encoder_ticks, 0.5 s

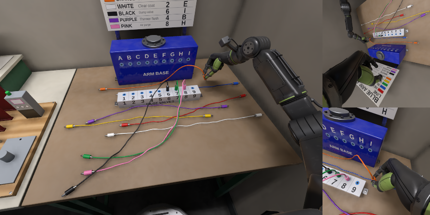R joints 56 45 -34 77 67 -70 24, 622 -293 102, 0 40 -92, 100 -2 -1, 2, tips 15 34 124, 16 57 125, 7 45 62, -10 43 56, -22 42 51. L joints 124 13 -73 27 102 -97 -120, 630 162 483, 80 1 -60, 39 75 54, 14, tips 15 -26 125, 15 -67 125, 6 -44 75, -10 -40 66, -21 -39 59. Torso joints 388. Base. Head -8 49. Camera 101 -12 505, 65 -9 -75, -14 -99 0
2687,2557,1657,2927,2814,1254,2318,2,15,34,124,16,57,125,7,45,62,-10,43,56,-22,42,51,3461,2198,1213,2350,3212,943,682,14,15,-26,125,15,-67,125,6,-44,75,-10,-40,66,-21,-39,59,388,0,0,2048,1957,2600

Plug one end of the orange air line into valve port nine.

2580,2546,1760,2963,2967,1324,2351,0,16,47,120,18,45,120,7,45,63,-10,43,56,-21,42,51,3460,2199,1214,2352,3212,944,683,14,15,-26,124,15,-67,125,6,-44,75,-10,-40,67,-21,-39,60,388,0,0,2048,1957,2600
